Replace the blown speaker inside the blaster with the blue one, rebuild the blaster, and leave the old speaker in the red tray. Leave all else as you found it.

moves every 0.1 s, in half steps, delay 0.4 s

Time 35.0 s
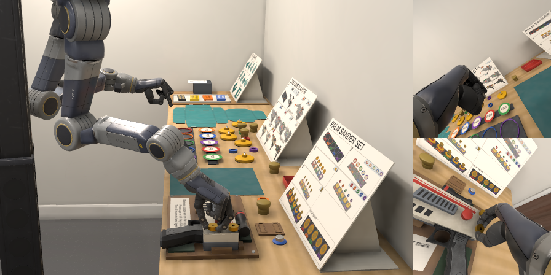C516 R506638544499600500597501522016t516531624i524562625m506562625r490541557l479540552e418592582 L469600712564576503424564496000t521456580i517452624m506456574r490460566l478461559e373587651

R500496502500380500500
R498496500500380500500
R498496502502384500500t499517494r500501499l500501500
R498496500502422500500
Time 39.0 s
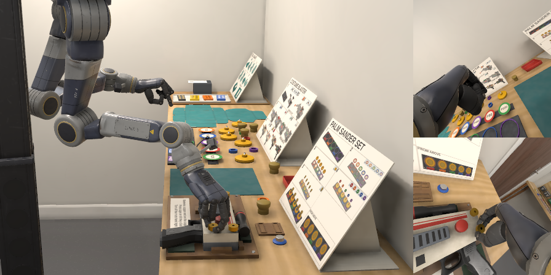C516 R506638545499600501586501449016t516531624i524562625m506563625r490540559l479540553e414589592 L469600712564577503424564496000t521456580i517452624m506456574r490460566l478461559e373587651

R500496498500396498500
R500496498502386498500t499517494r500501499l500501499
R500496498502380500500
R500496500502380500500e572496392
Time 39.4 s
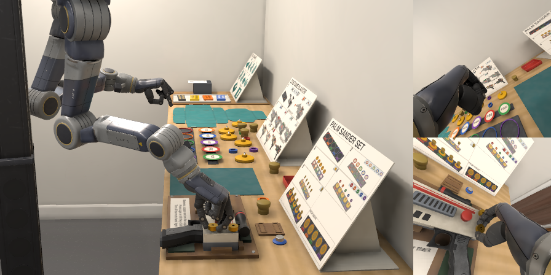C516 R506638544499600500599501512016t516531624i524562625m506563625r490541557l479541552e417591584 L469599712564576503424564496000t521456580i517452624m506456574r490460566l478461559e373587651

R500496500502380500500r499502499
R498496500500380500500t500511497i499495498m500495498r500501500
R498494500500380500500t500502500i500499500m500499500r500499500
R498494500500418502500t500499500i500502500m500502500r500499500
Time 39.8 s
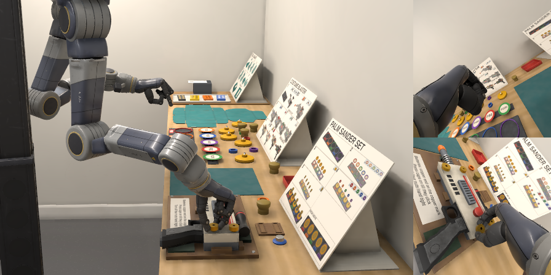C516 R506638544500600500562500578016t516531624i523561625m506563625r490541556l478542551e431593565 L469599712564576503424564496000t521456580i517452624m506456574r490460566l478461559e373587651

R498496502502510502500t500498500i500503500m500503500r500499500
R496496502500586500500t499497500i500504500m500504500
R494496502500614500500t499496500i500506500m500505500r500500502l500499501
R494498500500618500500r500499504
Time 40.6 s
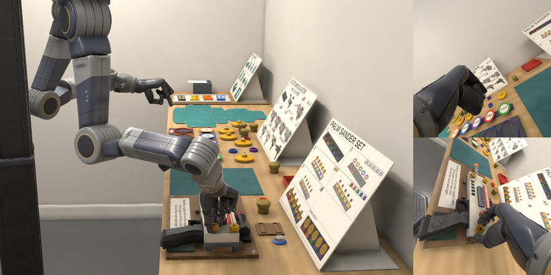C516 R506638544500600500559500581028t515526624i524568625m507569625r490541558l478541552e432593564 L468599712564576503424564496000t521456580i517452624m506456574r490460566l478461559e372586650

R498498502498600498500r500500502l500500504
R500498502498588498500r500500502
R500500502498584500500
R500500500498582500500e498492528
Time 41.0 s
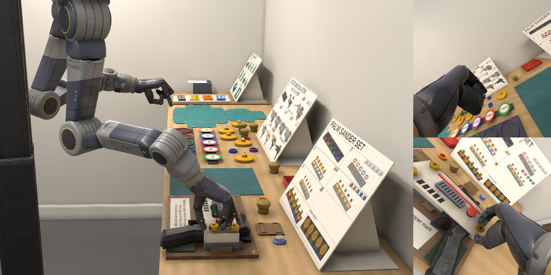C516 R506638544499600501600501505031t515524624i524569625m507569625r490540564l479539557e418592583 L469600712564577503424564496000t521456580i517452624m506456574r490460566l478461559e373587651

R502500502500580500500t500501500
R502500502500580500500t500505500i500496500m500496500
R500500500500580502500
R500500500500580500500t500505500i500496500m500496500
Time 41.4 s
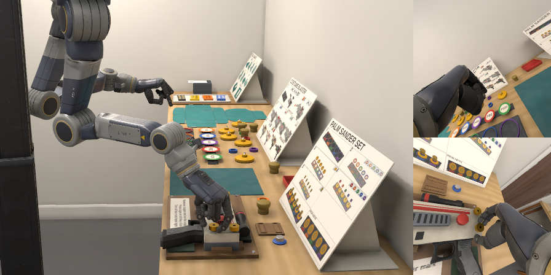C516 R506638544500600501578501437031t515524624i524569625m507569625r490540566l479539560e414589592 L469600712564576503424564496000t521456580i517452624m506456574r490460566l478461559e373587651

R498500498500578500500t500504500i500495500m500501500
R494502496500574502500t500502499i500499499m500499499e560510334
R494502494500572502500t500508498i499497499m500496499r500501498l500500498
R500496498500550500500t501515495i499494498m499492498r500500497
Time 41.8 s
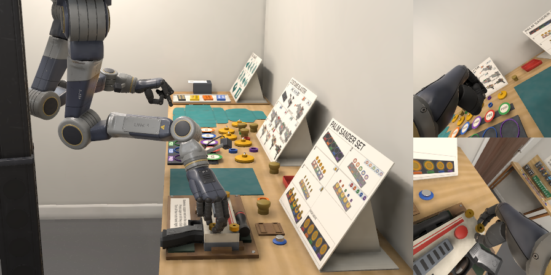C516 R506638545501600501535501406023t515529624i524566625m507566625r490540566l479539560e419592585 L469600713564576503424564496000t521456580i517452624m506456574r490460566l478461559e373587651

R500496500502496502500t502519494i499493498m499492497l501500497
R498498502504448502500t503519494i499491498m499493498r500500497
R500496502504428498500r500500497l501501498e426504650
R500496502500420498500t503516495m500496499l501500498
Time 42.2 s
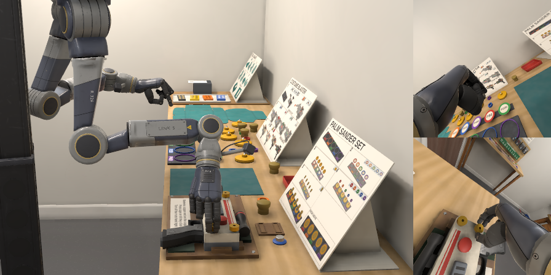C516 R506638544501600499487499401019t514530624i524564625m506563624r490541564l478539558e432592557 L469599712564576503424564496000t521456580i517452624m506456574r490460566l478461559e373587651

R500498502498414498500t503517494i498490497m501494497r500500497l500500498
R500498502498412498500l500500498
R498498500500414498500r500500497l500500498
R498498500500416498500m500494498r499501498l500501498
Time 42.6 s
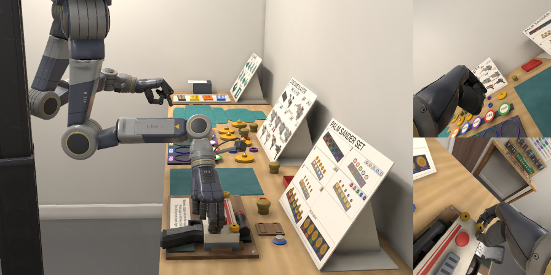C516 R506638544499600501541502409016t515532624i524565625m505562624r491540561l479540555e419592583 L468599712564576503424564496000t521456580i517452624m506456574r490460566l478461559e372587650

R498498500500418498500
R498498500500416498500
R500498500500414498500t502516495r500501499l500501499
R500498502500406500500
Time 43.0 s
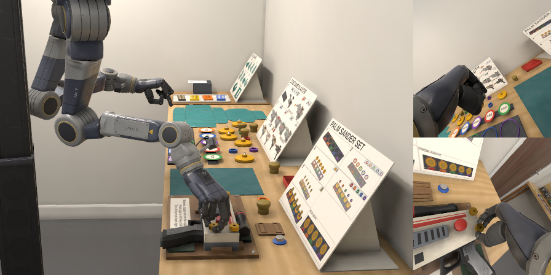C516 R506638544499600501584501445016t515532624i524565625m506562624r491540558l479540553e414589591 L469599712564577503424564496000t521456580i517452624m506456574r490460566l478461559e373587651

R500498502500392500500
R500498504500382498500t501513496i499491497m500495498r500501499l500500499
R498498504500380498500t502516495i499491497m500494498
R496496504500380500500t502517494i499491497r500501499e568494396
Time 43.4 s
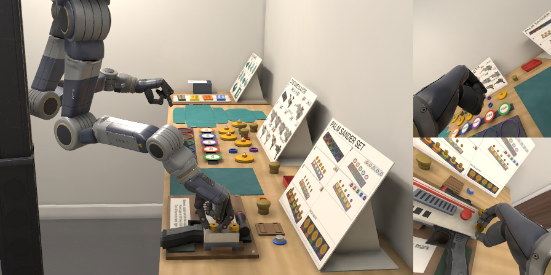C516 R506638544499600500598501518016t515532624i524565625m506562624r490541557l478542552e418592583 L469599712564576503424564496000t521456580i517452624m506456574r490460566l478461559e373587651

R496496504500380500500t503517494
R496498502500382500500t503518494
R496496504500382502500
R496496502500414502500
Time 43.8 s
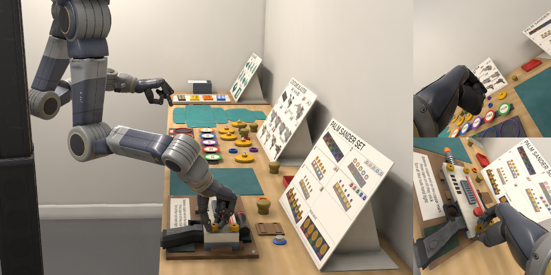C516 R507638544501600500556500583016t515531624i524563625m506561624r490542556l478541551e432593563 L469599712564576503424564496000t521456580i517452624m506456574r490460566l478461559e373587651

R496496502502462500500
hold
Rt502512497i498494499m500497499r499501500
Rt502513496m500497498
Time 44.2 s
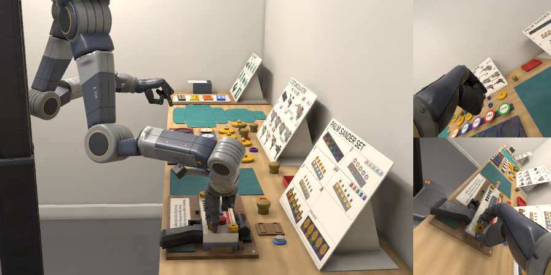C516 R506638544500600500479500598016t516532624i524564625m506561624r490542556l478541551e446587547 L469599712564577503424564496000t521456580i517452624m506456574r490460566l478461559e373587651

R496498502498532500500t501506498i499497499m500498499r500501500
R496500502498580500500t500501500i501500500m500499500r501499500
R496498502500612500500t500499500i501501499m500501500
R496498502500620500500t501498500i500503500m500503500
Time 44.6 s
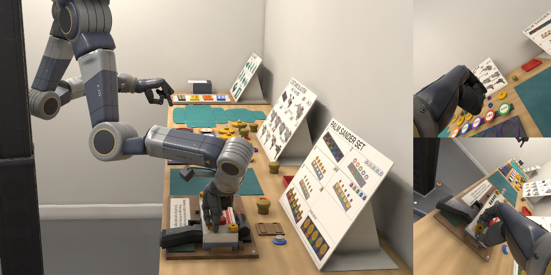C516 R506638544500600501478499597017t515531624i523564625m506561624r490543556l478541551e447586546 L469599712564577504424564496000t521456580i517452624m506456574r490460566l478461559e372587650

R498500500500622500500t501497500i500504500m500505500
R498500500500622500500
R496498500500622500500t501498499i500501500m500503500
R496498498498622500500t501499500
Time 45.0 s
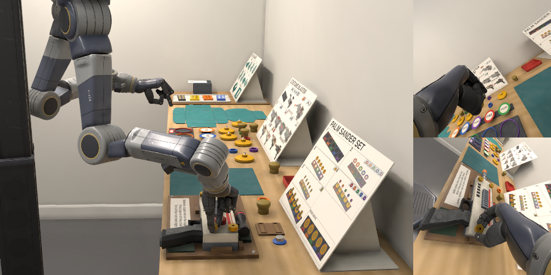C516 R506638544500600500554500584022t514527624i524566625m506563624r491542556l478541551e435592559 L469599712564576504424564496000t521456580i517452624m506456574r490460566l478461559e372587650

R498498496498612500500t500499500m500501500r500500501l500500501e446482584
R498498496498598498500t500499500i500501500m500502501r500499502
R500496496498590498500m500502501r500498503
R500496500498586498500m500502501r499499505l501498505
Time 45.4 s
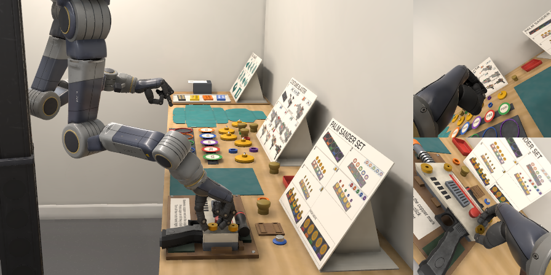C516 R506638545499600501598501520027t515525624i524568625m506566624r491542556l478541551e420593580 L469600712564577503424564496000t521456580i517452624m506456574r490460566l478461559e373587651

R500496498498586498500i500501500l500499503e500494528
R500498498498584498500t500502500i499498500m500497500r499500507l501498507
R500498498500582500500t500504500i499496500m500495500
R502496498500582500500
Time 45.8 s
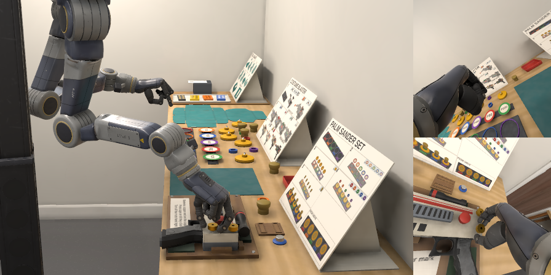C516 R506638545499600501585501447030t515524624i524569625m506569625r490540560l478540554e414589591 L469600712564576503424564496000t521456580i517452624m506456574r490460566l478461559e373586651

R500498498500582500500t499503500i500496500m500496500
R496500498500580500500t499503501i500496501m500501500
R494500496500576500500i500497500e570504336
R496500496500570502500t500501500i500500499m500498499
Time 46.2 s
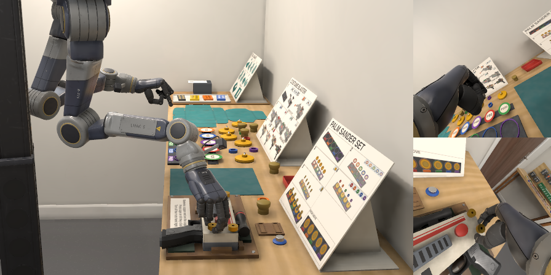C516 R506638545500600501537501407023t516528624i523565625m506565625r490540566l479539559e418591587 L469600713564576503424564496000t521456580i517452624m506456574r490460566l478461559e373587651

R502496500502524500500t501509497i500498498m500494498r500500498l500500499
R500498502502464500500t502516495i499494498m500490497r500500497l501500497
R498498504504430500500t502519494i499493498m500491497
R500494504502420500500t501516495r500500497l501501497e434492662
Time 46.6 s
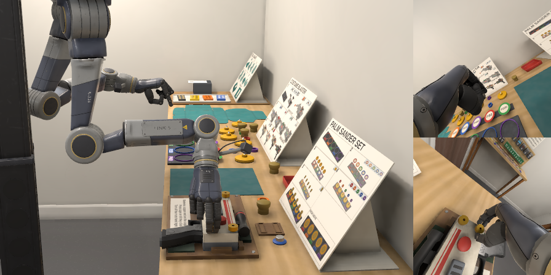C516 R506638544500600499487499401022t514527625i523563625m506565625r490540566l479539559e431592558 L469599712564576503424564496000t521456580i517452624m506456574r490460566l478461559e373587651

R498496504498414498500t500516495r500500497l501500497
R496498500498412498500t499516495i499493498
R498498498498414498500t499515495m499491496r500500497l500500498
R498496498498416498500l500500498
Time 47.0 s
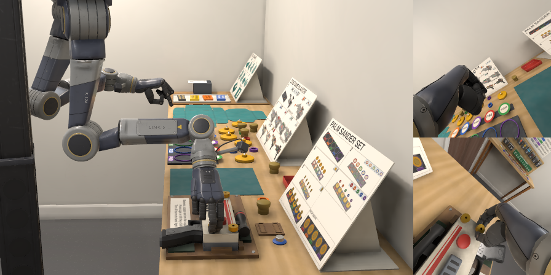C516 R506638544499600502529502404016t517531624i523562624m506563625r490540563l479539557e420593580 L469599712564576503424564496000t521456580i517452624m506456574r490460566l478461559e372587650

R498496498500416498500
R498496496500416498500t498515495r500501497l500501498
R498496496500416496500
R498496498502410498500
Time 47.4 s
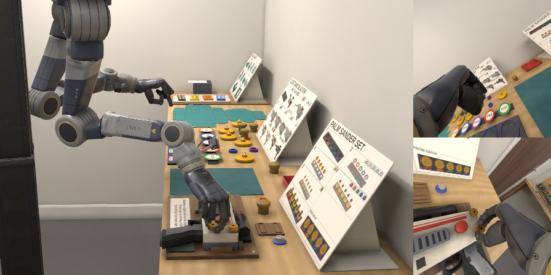C516 R506638545499600500585501448016t517531624i523562625m506563625r490540559l479539553e414589591 L469600712564577503424564496000t521456580i517452624m506456574r490460566l478461559e373587651

R500496498502396498500
R500496498502386498500t498515495r500501499l500501499
R500496498500382498500
R502496498500380498500e572496394
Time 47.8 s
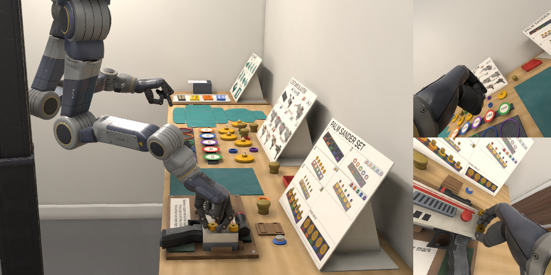C516 R506638545499600500600501502016t516531624i523561624m505563624r490541557l478540552e417591584 L469600713564576503424564496000t521456580i517452624m506456574r490460566l478461559e373587651

R502496498502380500500
R498496498502380502500t498510497i500497499m500495498r500501500
R498494500500380500500t500502500i500499500m500499500r500501500
R498494500500418500500t500499500i500502500m500501500r500499500
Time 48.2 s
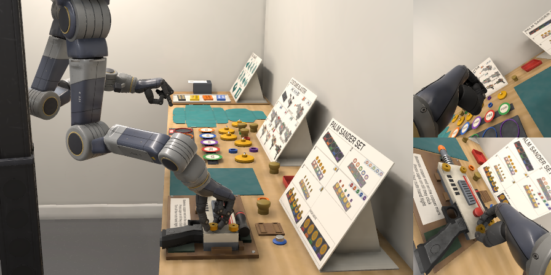C516 R506638544501600499562500578016t516531624i523561624m505562624r490542556l478541551e431593565 L469599712564576503424564496000t521456580i517452624m506456574r490460566l478461559e373587651

R498496500502510500500t500498500i500503500m500503500r500499500
R498496502502586500500t500497500i500504500m500504500
R496496502500616500500t500496500i500504500m500504500
R496498500500620502500
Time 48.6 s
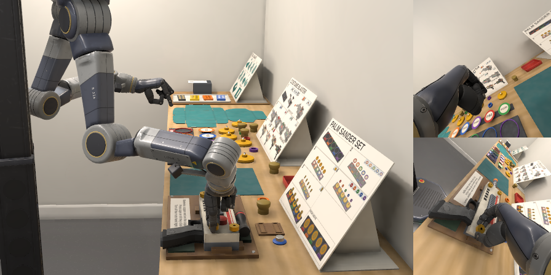C516 R506638544501600500488500599018t516530624i524562625m505563625r490542556l478541551e444588548 L469599712564577503424564496000t521456580i517452624m506456574r490460566l478461559e373587651

R496500500500618502500t499497500i500502500r500499502l500500502
R498500500500618500500i500502500m501501500r500499506l500499503
R500500500500618500500m501501500l501498506
R498498502498614500500l500499504e442486586
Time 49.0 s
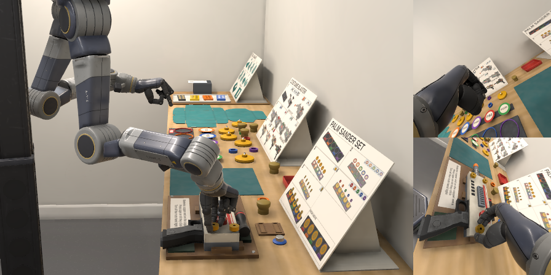C516 R506638544500600500568500573027t516526624i524567625m505568625r490541556l478541551e432593563 L468599712564576504424564496000t521456580i517452624m506456574r490460566l478461559e372586650

R498498502498600500500i500501500m500501500r500500502
R500498502498588498500r500500502l500500502
R500500502498584500500r500500502e484486540
R500500502498582500500r500500502
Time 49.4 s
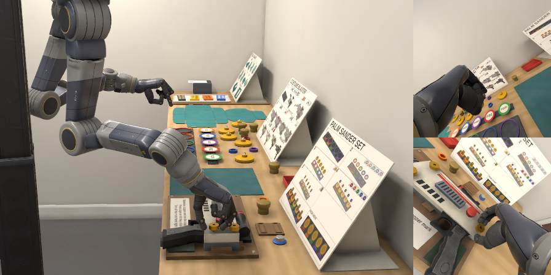C516 R506638544499600501600501495030t515524624i524569625m506569625r490540562l478540556e418592583 L469600712564577503424564496000t521456580i517452624m506456574r490460566l478461559e373587651

R502500502500580500500t500501500i500501500r500500502l501500502
R502500502500582500500t500505500i500497500m500496500
R502498498500586500500
R502498498500588500500m500496500
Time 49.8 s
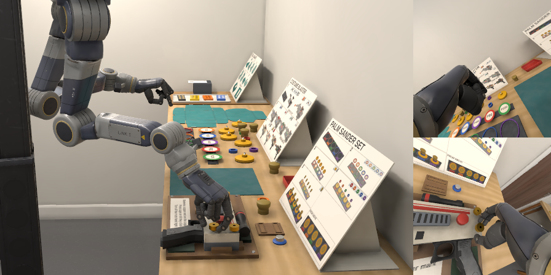C516 R506638544500600501582501443030t515524624i524569625m506570625r490540564l478539558e414589592 L469599712564576503424564496000t521456580i517452624m506456574r490460566l478461559e373587651

R498500498500580500500t500504500i500497500m500496500
R492504496500568502500i500497501m500501500
R494502496500562504500m500501500
R498498498500548502500t499500500i500501500m500499500
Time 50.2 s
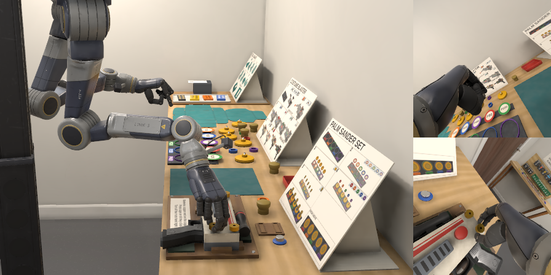C516 R507637545501600501532501405023t516529624i524567625m506566625r490540566l479539559e420592582 L469600713564576503424564496000t521456580i517452624m506456574r490460566l478461559e373587651

R500498500502496502500t500509498i499498499m500495499r500500499l500500499e496504516
R498500502504442502500t502517495i499494498m500491498r500500497l500500497e432514608
R496498502502418500500t503521493i499492498m500491497
R496496500498412498500t501519493r500500497
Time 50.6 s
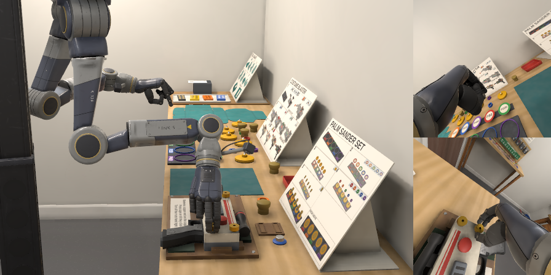C516 R506638544501600499487500401022t515529625i524564626m506566625r490540566l479539559e432592556 L469599712564576503424564496000t521456580i517452624m506456574r490460566l478461559e373587651

R496498500498410498500t500519494i499491498m499490496r500500497l501501498
R498498498498412500500t499518494i499491497m499489496l501501498
R498498498498414498500r500500497l501501498
R498498498498416498500t498517494m500490496r500500497l500500498
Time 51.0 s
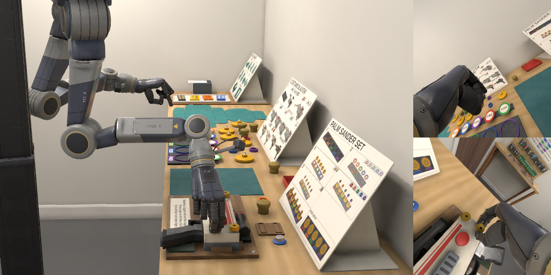C516 R506638545500600502546502411016t517533624i524564625m506564625r490540563l479540556e418592584 L468599713564576503424564496000t521456580i517452624m506456574r490460566l478461559e372587650

R498496496500418498500t498516495i499493498l500500498
R498498498500416498500r500501497l500500498
R498498498500414498500m500491496l500501498
R500498498500402498500t499515495
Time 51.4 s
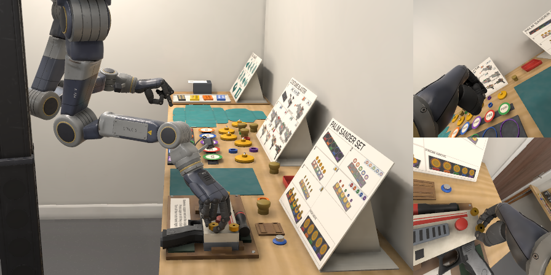C516 R506638544499600501590501456016t516532624i524563625m505563625r491540559l479540554e414590591 L469600712564577503424564496000t521456580i517452624m506456574r490460566l478461559e373587651

R500498500500388498500t499514495i499494498r499501499
R500496500502382500500m500492497l500501499
R500496500502380500500t498514496r499501499
R500496500502380500500t499517494m500491496r500502499e572490396
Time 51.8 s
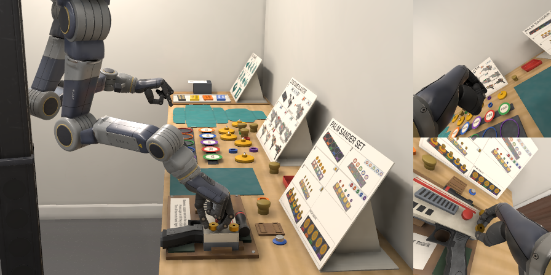C516 R506638544500600500597500525016t516532624i524563625m506563625r491541557l479541551e419592582 L469599712564576503424564496000t521456580i517452624m506456574r490460566l478461559e373587651

R498496500500380500500t499518494i499493498m500490496
R496496500500380500500i499494498m500491496
R496496502500386502500
R496496500500426502500
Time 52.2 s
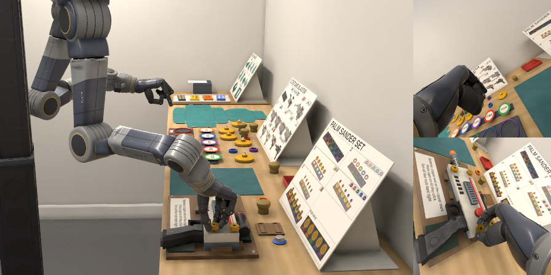C516 R506638544501600500541500591016t515531624i524562625m506563625r490543556l478542551e434593562 L469599712564576503424564496000t521456580i517452624m506456574r490460566l478461559e373587651

R496496500500472502500
Rt500515496i499496499m500491497
Rt501512496i499497499m500493497
R496498502500500500500
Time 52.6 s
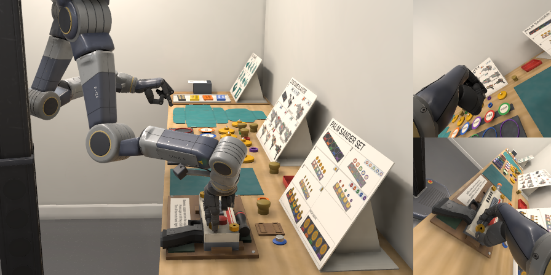C516 R506638544500600500476500597016t514532624i524562624m506563625r490543556l478542551e447587547 L469599712564577503424564496000t521456580i517452624m506456574r490460566l478461559e373587651

R498500502t501512497i499498500
R498500502500522500500t501506499i500499500m500496499
R498500502500570500500t500501500m500499500
R496500502500606500500t499499500i500501500m500501500
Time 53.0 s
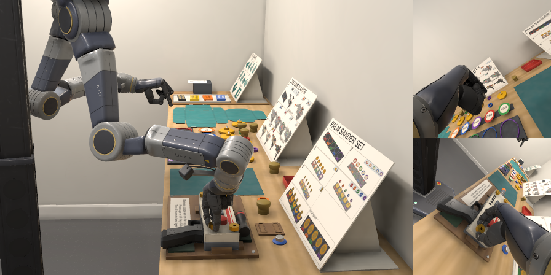C516 R506637544500600500475500597017t513531624i524562624m506564625r490543556l478542551e447587547 L469599712564576503424564496000t521456580i517452624m506456574r490460566l478461559e373587650

R496498500500616500500t499498500i500503500m500503500
R498500500500618500500t500497500i500504500m500504500
R498500500500618500500t500494500i500506500m500505500r500499502l500499501
R498500500500618500500t501495500r500498504l500498504
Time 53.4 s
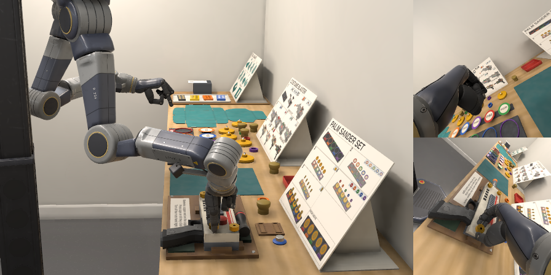C516 R506638544500600500532500595020t513529625i524563625m506565626r490543556l478542551e439591555 L469599712564577503424564496000t521456580i517452624m506456574r490460566l478461559e373587651

R498498500498616500500t501497500r500496505l501497504
R498498500498608500500r500498506l501498505e444484582
R498498502498596500500t501500500r500500504l500500503e464482576
R500498502498588500500r500501503l500500503
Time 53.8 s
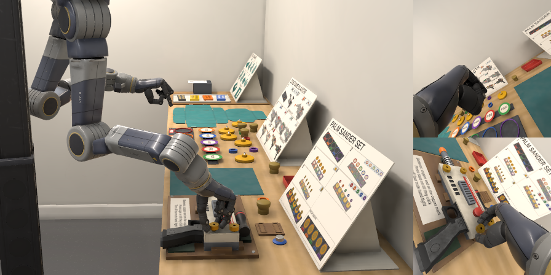C516 R506638544500600501589500545029t513525625i524568625m506570625r490542557l478541552e424593575 L469599712564577503424564496000t521456580i517452624m506456574r490460566l478461559e373587651

R502500502498584500500t501506500i500496501m501495500r500500504l500500503e490486552
R502500502498584500500
R500500500498582500500t500506500i500496500m500495500e514492530
R500500500498560500500t500501499m500499499
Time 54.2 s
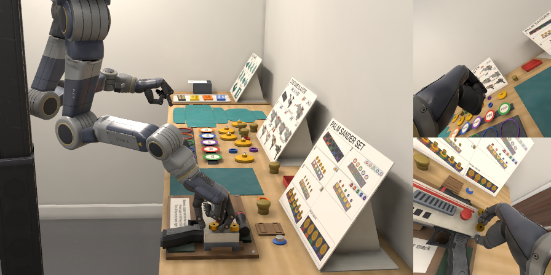C516 R506638544499600501593501464031t514524625i524569625m506570626r490541563l478540557e415590590 L469600712564576503424564496000t521456580i517452624m506456574r490460566l478461559e373587651

R500498498498532500500t500506498i499495498m500497498r500500499
R500500498500532500500t501513496i499492498m500494498r500500497l501500497e506506484
R498500500502552500500
R500498500502566500500t502508498i499496499m500498499r500500497e522524422
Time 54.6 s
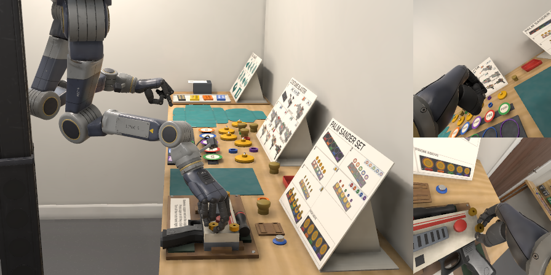C516 R506638544500600501565501424021t515530624i524566626m506565625r490540566l478539559e417588597 L469600712564577503424564496000t521456580i517452624m506456574r490460566l478461559e373587651

R500500500500566500500t503509498i499494499m499497499r500500497l501500498e526530356
R496502498500558500500t504511497i499493498m499495498r500500497l500500498e536516320
R496500496500552502500t504513496r500500497l500500498e554498342
R496500496502550502500t504515495i499492497m500494498r500500497l500500498
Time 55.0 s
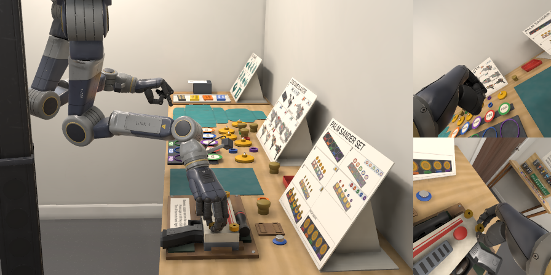C516 R506638545500600501528501404017t513532624i524564625m507563624r490540563l479539556e420591588 L469600713564576503424564496000t521456580i517452624m506456574r490460566l478461559e373587651

R502498500502544500500t504518494i498491497l500501498
R500498500502502500500r500501497l500501498e504500504
R498500500502454500500l500501498e444512578
R500498502502428500500
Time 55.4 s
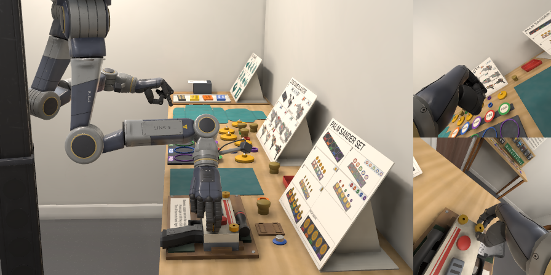C516 R506638544501600500489500401016t514532624i524563625m506561624r491540559l479539554e430592558 L469599712564576503424564496000t521456580i517452624m506456574r490460566l478461559e373587651

R502498502502418500500r499501499l500501499e436492664
R502498502500412498500
R500500502498410498500
R500500502498414498500t502516495r500502499
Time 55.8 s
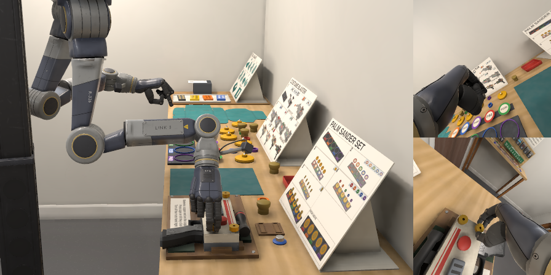C516 R506638544500600501515501401015t515532624i524564625m506561624r491541557l479541552e423593572 L469599712564576503424564496000t521456580i517452624m506456574r490460566l478461559e373587651

R498500500498416498500
R498500500500416498500
R498500500500416498500
R500498500500416498500
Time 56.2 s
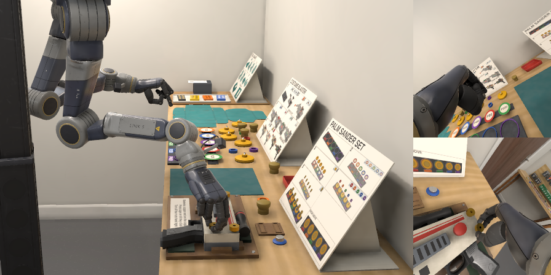C516 R506638544499600501577501436015t515533623i524565625m506562624r490542556l478541551e415590591 L469600712564576503424564496000t521456580i517452624m506456574r490460566l478461559e373587651

R500498502500408498500
R500500502500394500500
R500498502500384500500
R498498502502382498500
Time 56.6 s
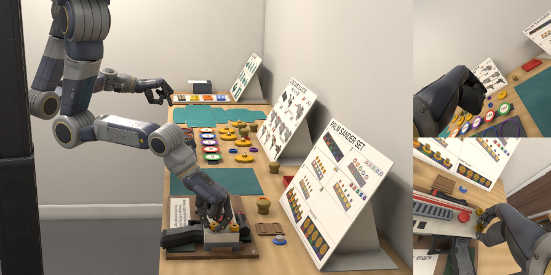C516 R506638544499600500600501495015t514533624i524565625m506562624r490543556l478541551e415591586 L469599712564576503424564496000t521456580i517452624m506456574r490460566l478461559e373587651

R498498504502382498500e568494400
R498496504500380500500
R496496502500380500500
R496494504500382500500
